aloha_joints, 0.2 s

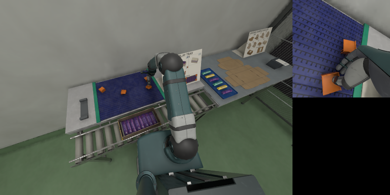R joints -4 50 83 35 10, 646 62 891, -42 8 -90, 90 -8 -42, 17, tips 15 31 124, 21 63 125, 4 62 125. Torso joints 668. Base. Head -7 56. Camera 11 164 1607, 56 -7 -83, -12 -99 0
[-0.069, 0.873, 1.443, 0.615, 0.183, 0.17, 0.015, 0.031, 0.124, 0.021, 0.063, 0.125, 0.004, 0.062, 0.125, 0.668, 0.000, 0.000, 0.000, -0.121, 0.976]

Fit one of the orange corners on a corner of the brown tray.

[-0.069, 0.874, 1.442, 0.615, 0.183, 0.10, 0.015, 0.034, 0.124, 0.021, 0.059, 0.125, 0.004, 0.058, 0.125, 0.668, 0.000, 0.000, 0.000, -0.121, 0.976]
